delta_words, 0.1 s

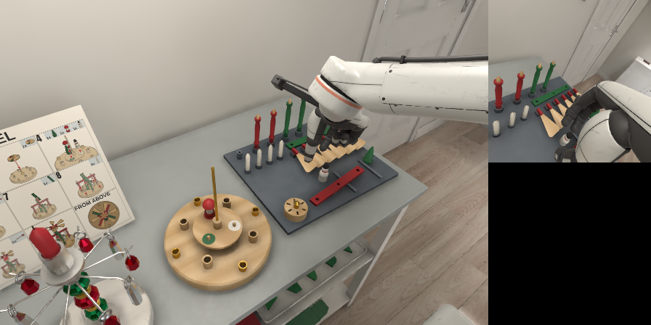R 178 494 582, -14 99 9, 57 0 82, 39, tips 21 36 176, 34 96 177, 8 96 178, -14 57 94, -30 55 84. Base. Camera 644, 1 68 73, 100 -1 0

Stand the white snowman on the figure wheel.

R right 20 down 11 away 11 cw 10 tipright 1 open 1t500500500m500499500r500500500l500500500 B500500500
